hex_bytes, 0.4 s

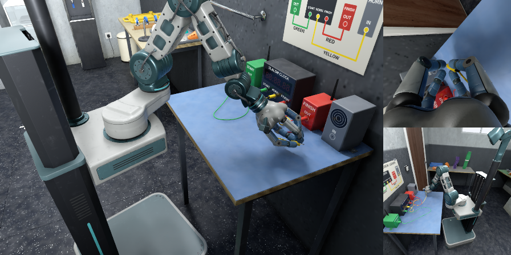R 318 543 682, 72 65 -23, -23 54 81, 16, tips 0 -17 157, 18 0 158, 0 18 158, -17 0 157. Base. Camera 614, -2 58 81, 100 4 0

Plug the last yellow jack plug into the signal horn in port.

6E27DE8DC5E05B6565FDA8008008007F28007F38007F17F3800800800800800800
